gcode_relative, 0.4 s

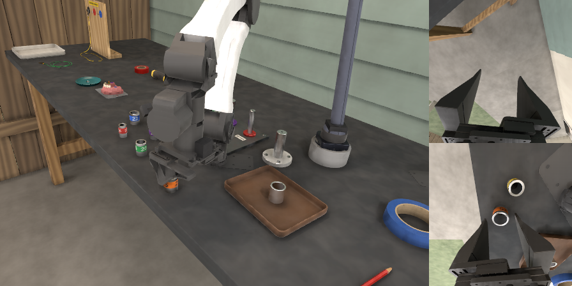R 196 -384 40, 0 0 -100, -84 54 0, 56. L 397 295 106, -3 0 -100, -7 100 0, 75. Camera 726 -277 424, -87 -3 -49, -7 100 6

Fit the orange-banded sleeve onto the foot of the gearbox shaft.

T1 G91 G1 X0.6 Y-0.7 Z-21.7 A0.0 B-0.1 C0.0 S56.3
